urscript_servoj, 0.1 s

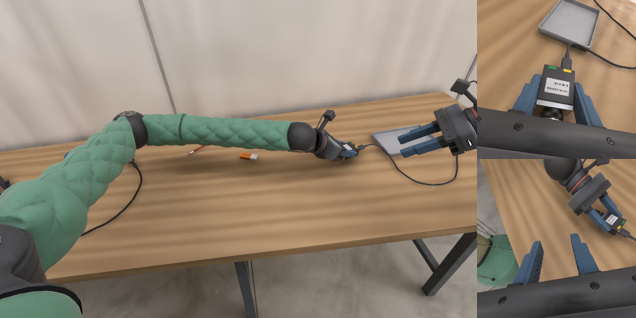R joints 68 35 -56 89 -61 85 -62, 809 -60 181, -32 75 -58, 92 40 1, 40. L joints 72 45 -83 106 34 -42 -128, 898 100 37, 74 -41 -53, -49 -87 0, 44. Torso joints 563. Camera 210 -117 607, 52 55 -65, 65 -75 -11
servoj([1.1791, 0.6074, -0.9702, 1.5559, -1.0683, 1.4791, -1.0840]) # right
rq_move(162) # right
servoj([1.2506, 0.7929, -1.4560, 1.8542, 0.5880, -0.7244, -2.2388]) # left
rq_move(154) # left
set_torso([0.563])

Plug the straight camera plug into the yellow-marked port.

servoj([1.1799, 0.6085, -0.9707, 1.5562, -1.0673, 1.4837, -1.0847]) # right
servoj([1.2367, 0.7820, -1.4569, 1.8440, 0.5665, -0.7296, -2.2247]) # left
rq_move(190) # left
